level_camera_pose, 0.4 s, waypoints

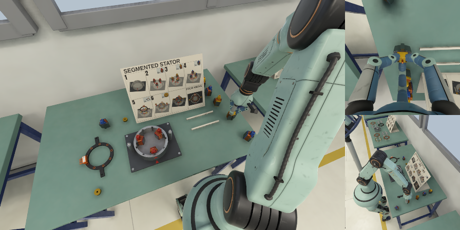R 322 609 439, 1 100 0, -97 1 22, 10, tips 0 -14 146, 11 8 146, -9 5 146. Base. Camera 698, 0 83 56, 100 0 0
R581652360501600500403501522010t500500500i500500500m500500500 B500500500

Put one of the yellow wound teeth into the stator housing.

R554629350500600501400500503000t500513493i485489490m514493491
